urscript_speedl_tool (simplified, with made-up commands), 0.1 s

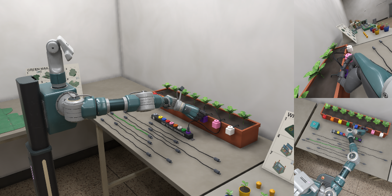R 321 715 1592, 82 48 32, 40 -6 -91, 0, tips 21 38 103, 19 60 108, 7 45 63, -10 44 55, -22 42 51. Base. Camera 836, -1 35 94, 100 4 0

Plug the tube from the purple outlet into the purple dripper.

speedl(in_tool([0.034, 0.022, -0.016, 0.00, 0.00, 0.00]), a=5)
rq_move(255)
set_thumb([0.000, 0.000, 0.000])
set_index([0.000, 0.000, 0.000])
set_middle([0.000, 0.000, 0.000])
set_ring([0.000, 0.000, 0.000])
set_little([0.000, 0.000, 0.000])
set_base([-0.001, 0.001, 0.01])
